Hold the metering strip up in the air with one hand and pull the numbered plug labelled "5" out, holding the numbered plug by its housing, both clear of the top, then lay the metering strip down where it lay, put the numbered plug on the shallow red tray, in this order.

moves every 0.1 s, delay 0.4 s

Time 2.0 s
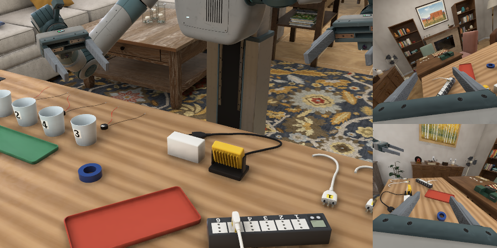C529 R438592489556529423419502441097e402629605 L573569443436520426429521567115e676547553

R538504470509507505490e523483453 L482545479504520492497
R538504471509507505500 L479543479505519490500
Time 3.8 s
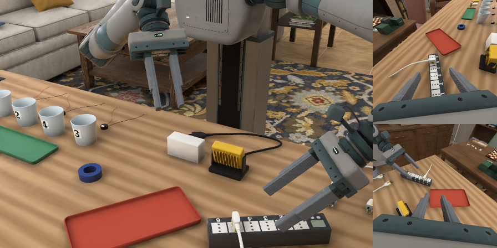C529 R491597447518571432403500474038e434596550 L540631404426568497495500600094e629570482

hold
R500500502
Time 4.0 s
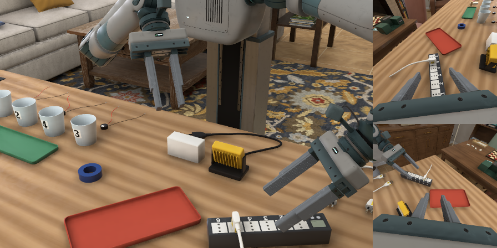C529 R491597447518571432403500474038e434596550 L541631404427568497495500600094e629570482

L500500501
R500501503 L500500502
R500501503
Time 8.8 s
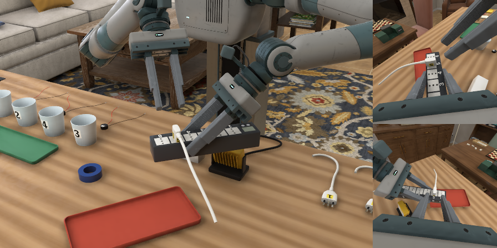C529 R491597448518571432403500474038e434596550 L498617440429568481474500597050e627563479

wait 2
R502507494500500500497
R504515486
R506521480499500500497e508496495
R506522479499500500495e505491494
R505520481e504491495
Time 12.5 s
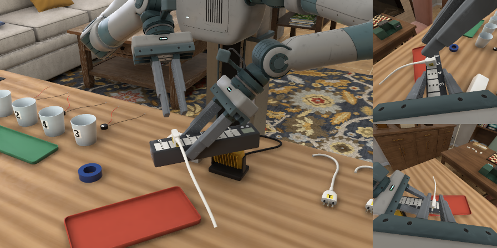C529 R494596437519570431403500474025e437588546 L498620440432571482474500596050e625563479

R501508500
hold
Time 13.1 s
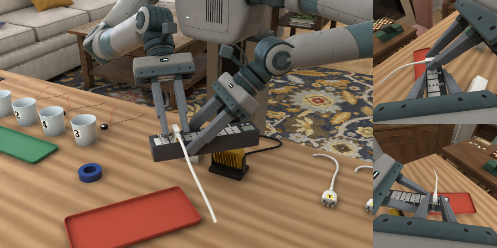C529 R494608436519571432403500474032e438593547 L498617440430568481474500596050e626563479

hold
hold
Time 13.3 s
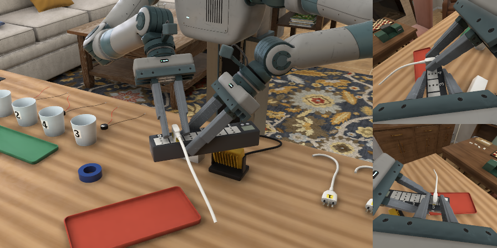C529 R494608436519571432403500474032e438594547 L498617440430568481474500596050e626563479

hold
L500499502499501500500
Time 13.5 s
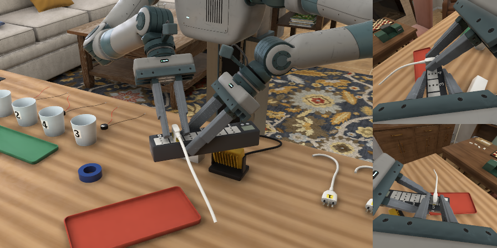C529 R494608436519571432403500474017e438594547 L498617440430569481474500596050e626563479

hold
hold
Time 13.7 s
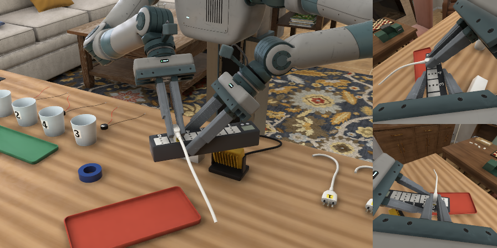C529 R494608436519571432403500474012e438593547 L498617440430569481474499596050e626563479

hold
R499498502499500500500 L500501502500500499500
R499496503 L499503502501500498500
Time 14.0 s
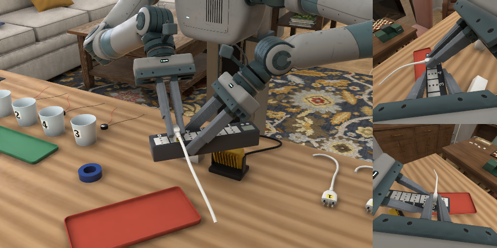C529 R494608436519571432403500474012e438593547 L498617440430568481474500596050e626563479

R499495503 L499505502501500497500
R500493503498500500500 L499507502502500496500
R501491503 L500509501
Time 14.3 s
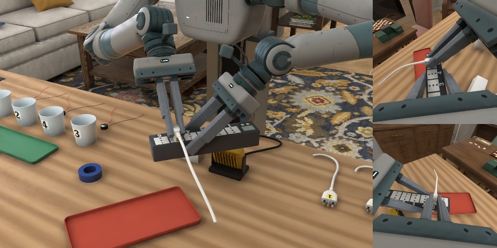C529 R494608436519571432403500474012e438594547 L498617440429568481474500597050e626563479

R501490504 L500511501502500495500
R502489504498499499500 L501512501
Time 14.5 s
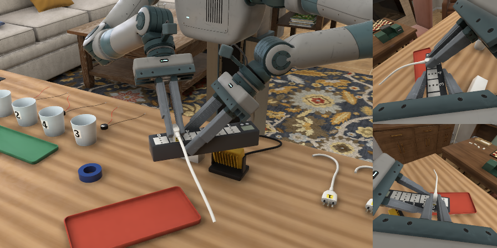C529 R494608436518571432403500474012e438594547 L498617440430568481474500597050e626563479

R502488504 L501513501502499494500
R503487504
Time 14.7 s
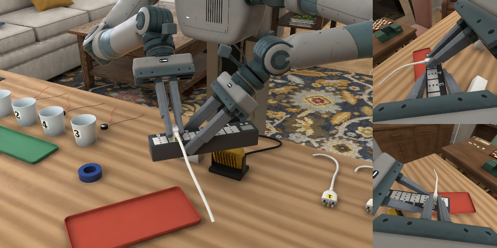C529 R494608436518571431403500475012e438594548 L497617441430569482474500597050e625563479

hold
hold
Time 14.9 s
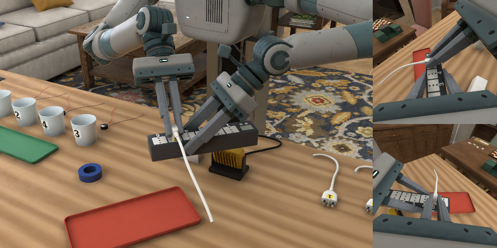C529 R493608436517571431403500475012e437594548 L497617441430569482475500597050e625563479

R503488504498499499500
hold
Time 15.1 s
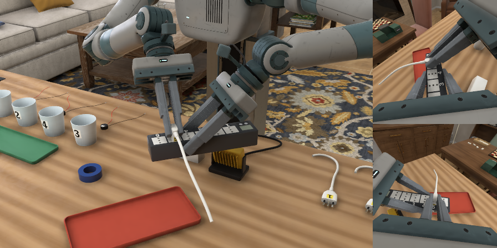C529 R493608436518570431403500475012e437594548 L497617441430569482475500597050e625563479

hold
R502488502497499499500 L502513502
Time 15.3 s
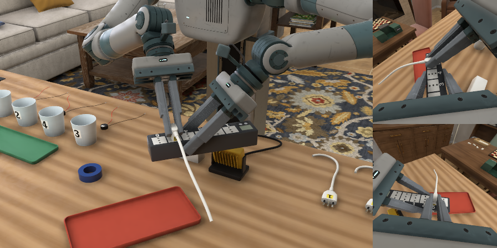C529 R493608436518570431403500475012e437594548 L497617441430569482475500597050e625563478

R502487501 L503515503503500495500
R501485501496500499500 L503516504503500494500
R498493501 L500508504502501496500
R498497501498501499500 L501505503501500497500
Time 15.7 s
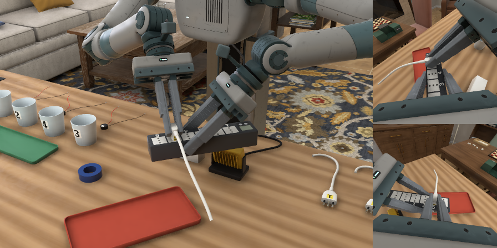C529 R493608436518570431403500475012e437594548 L497617441430570482475500597050e625563478

R500497501 L501504503501500498500
R500497502499500500500
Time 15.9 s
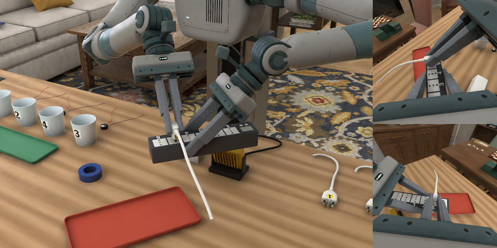C529 R494605436519569430403500474012e437594548 L498620441432572483474499597050e624563478

L501501502
hold
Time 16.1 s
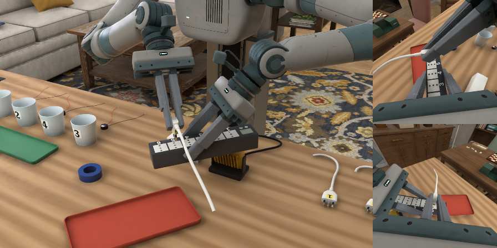C529 R494604436518568429403500475012e436593548 L498621441434573484475498597050e623563477

hold
hold
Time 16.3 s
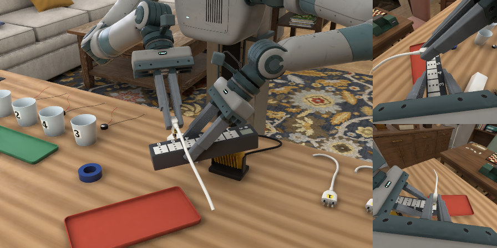C529 R494603436519567428403500475012e436593548 L498622442435574485475498597050e622564477

L507499493500501500500
L514499483499502501500
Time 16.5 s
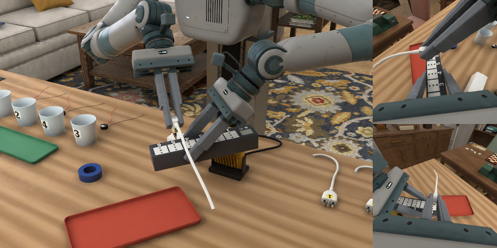C529 R494603436519567428403500475012e436593548 L498623442435575485475498597050e622564477

L523499470499504502500
L530500462499506503500
L535500456499507503500
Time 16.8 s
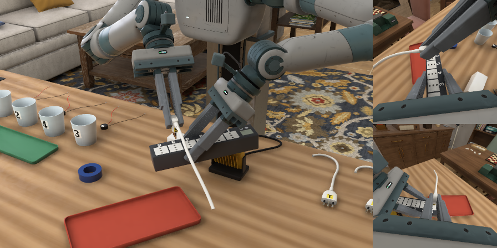C529 R494603436518567428403500475012e436593548 L498623442435575485475498597050e622564477

L538499452498507503500
L538499451497507503500
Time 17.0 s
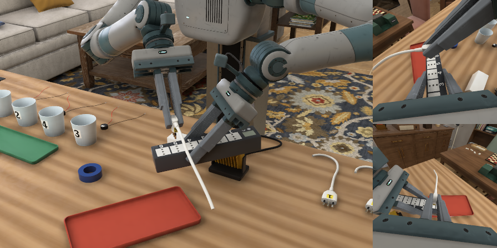C529 R494603436518567428403500475012e436593548 L500623439435575486476498597050e624564478

L539500451497506503500
L537506454498506503500e489508494
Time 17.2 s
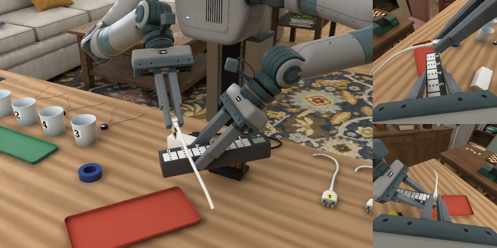C529 R494603436518567428403500475012e436593548 L505623433433573488479498598050e626564479

L533515459498506502500e483511491
L524529471e482513490
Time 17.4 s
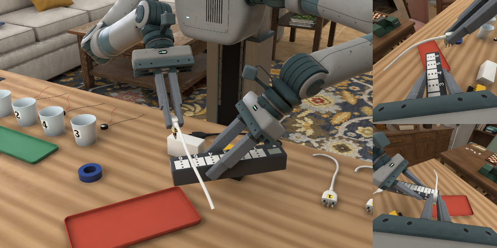C529 R494603436518567428403500475012e436593548 L511623425431572491484497599050e627565480

L514541483498502500500e484518493
L506546493499501500500e486520496
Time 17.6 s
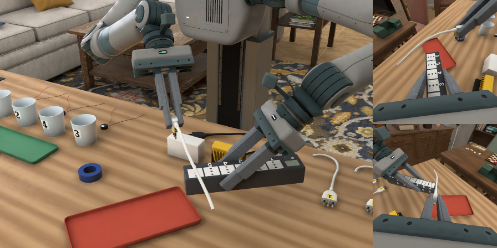C529 R494603436518567428403500475012e436593548 L518623416429570492488499599050e627566480

L503543499e488518497
L501535501e489515497
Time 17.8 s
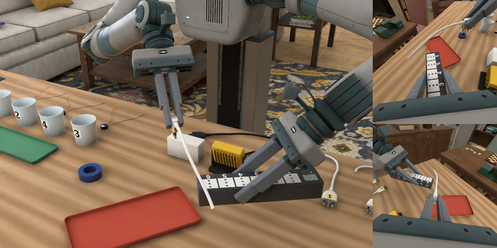C529 R494602436518567428403500475012e436593548 L524625408428569495492499600050e625568479

L501527502e491511497
L500516501
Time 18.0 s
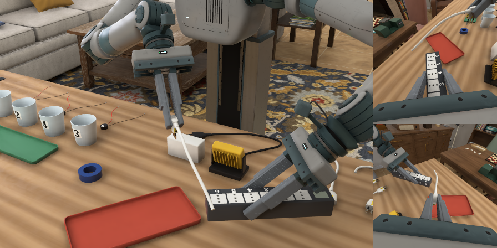C529 R494603436518567428403500475012e436593548 L527632404427568496494500600050e622571478

L500508502500500500530
L500503502
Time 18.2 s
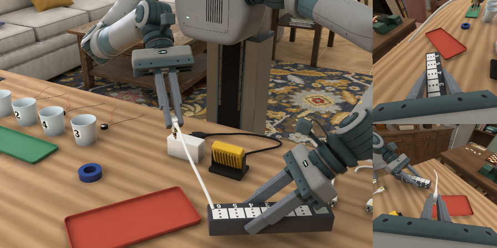C529 R494602436518567428403500475012e436593548 L528640403427568496495500600050e621574477

hold
hold
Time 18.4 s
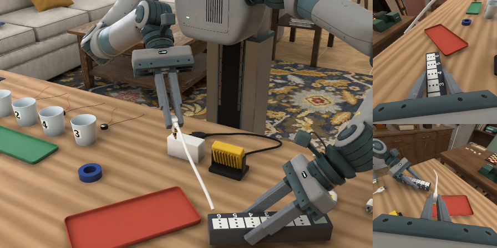C529 R494603436518567428403500475012e436593548 L528645403427568496494500600050e620577477

hold
hold
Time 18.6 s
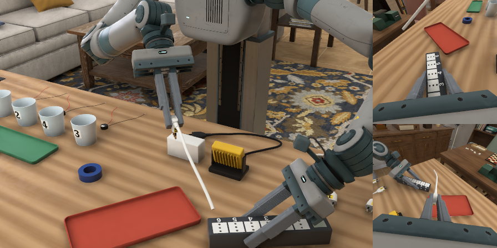C529 R494603436518567428403500475012e436593548 L528647403427568496494500600059e619577477

hold
hold
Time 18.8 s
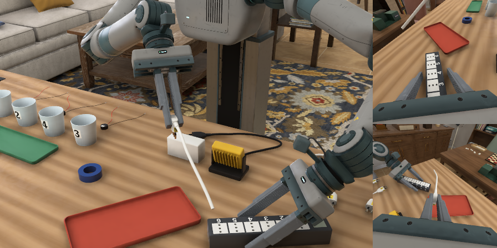C529 R494603436518567428403500475012e436593548 L528647404427568496495500600080e619578477

L500499501
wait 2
R500501501501500495500 L504488501500500500503
R499501501503500490500 L508476502500500500505
R498501501505499485500 L512460502
R498500501506499483500 L513449505
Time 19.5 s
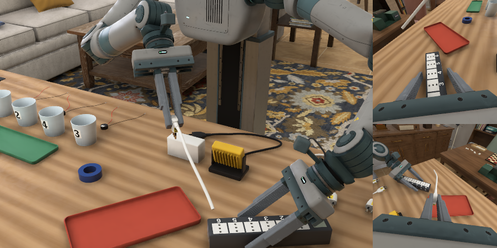C529 R494603436518567428403500475012e436593548 L528647403427568496495500600080e619578477

R498501501506499482500 L508443513499498502500
R499501501506500482500 L498444523499497503495
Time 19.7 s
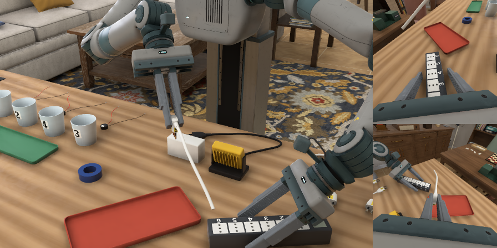C529 R494603436519567428403501475012e436593548 L528646403427568496495500600083e619577477

R498500501506500482500 L485450535499495506500
R498500501505500482500 L475457543499494507491
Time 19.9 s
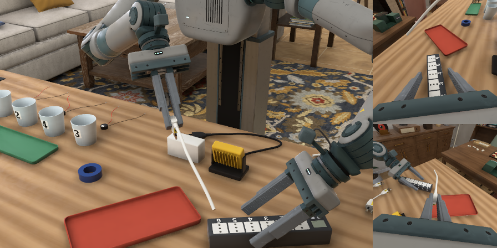C529 R493603436523567429403507475012e436594549 L530642403427568496494500600085e622574478

R498500501505499483500 L469461548499494508500
R498500501505499485500 L467463550499494509495
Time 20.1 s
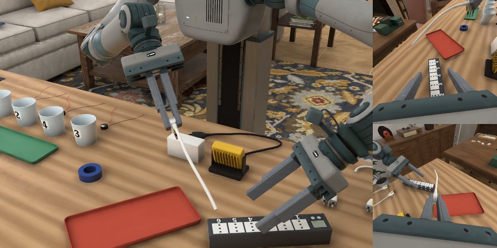C529 R493603435533567433405521475012e435595549 L532631405427568495494500600085e626570480

R499500501503500490500 L466463551499494509500
L466464550499493509495
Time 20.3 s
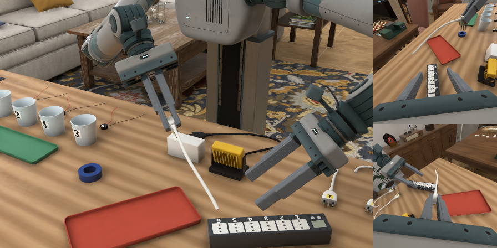C529 R493603435540566436408532476012e435597549 L530621410425566493491501600080e632567483

L465467548499494509500
L464472543500494508496
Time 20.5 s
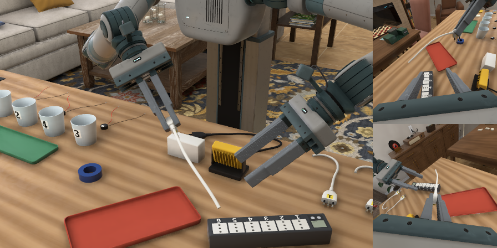C529 R493603435545564438411540477012e436598550 L527616415423563490487501599074e636564486

L465486528500496506500e490498491
L469500513e483500486
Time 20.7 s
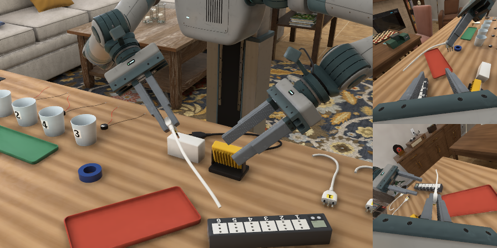C529 R492603435552561440416549478012e436598550 L519608426420559485482501598069e640563489

L479506503
L489505501
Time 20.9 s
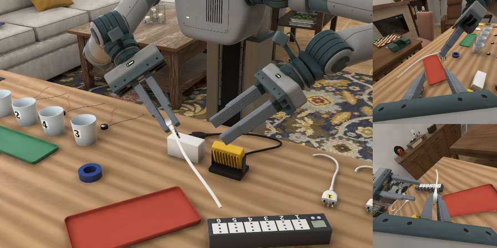C529 R492603435552561440416550478012e436599550 L515604432419556482479501598064e642562491

hold
hold
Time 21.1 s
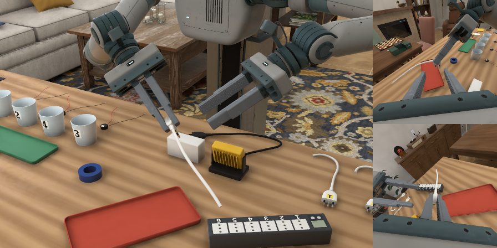C529 R492603435552561440416550478012e436599550 L509599438417552479475501597060e641561490

hold
hold
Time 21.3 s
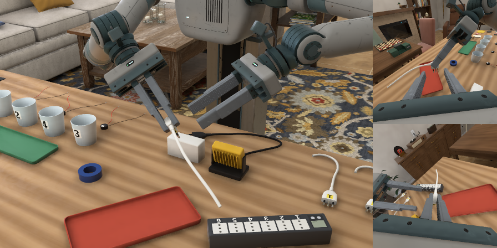C529 R492603435552561440416550478012e436599550 L503600440416550478474500597060e638561487

hold
hold
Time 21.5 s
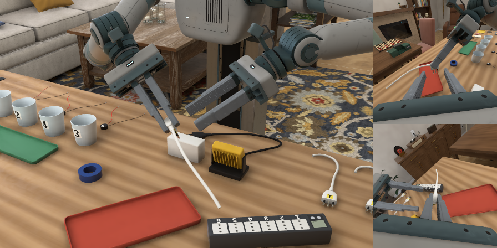C529 R492603435552561440416550478012e436599550 L502600440416550478474500597060e637562487

R499500501 L499501502
hold
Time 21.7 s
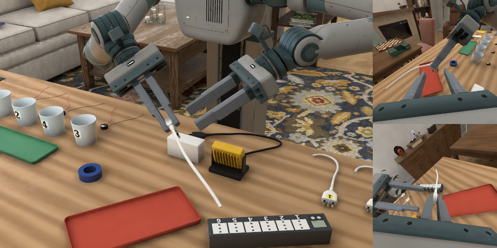C529 R492603435552561440416550478012e436599550 L502600440416550478474500597060e637562487

hold
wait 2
L492504500
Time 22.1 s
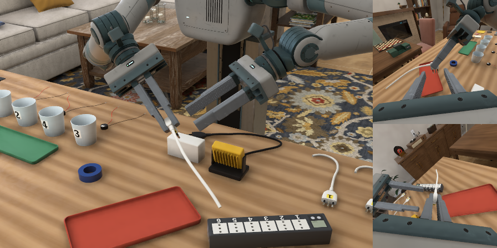C529 R492603435552561440416550478012e436599550 L502600440416550478474500597060e637562487

L485509498500501500496
L479512496
L478513496499501500492
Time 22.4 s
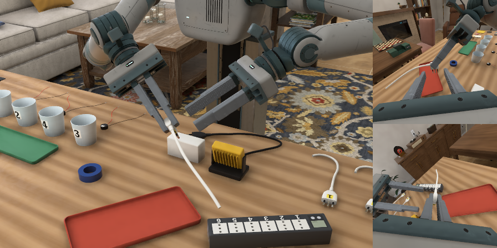C529 R492603435552561440416550478012e436599550 L502601440416550478475500597060e637562487

L480512496499500500500
R500499502 L483510498
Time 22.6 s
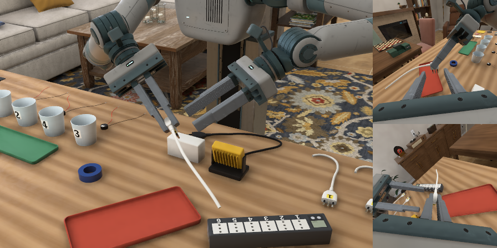C529 R492603435552561440416550478012e436599550 L501601440416550478475500597060e637562487

L488507499
hold
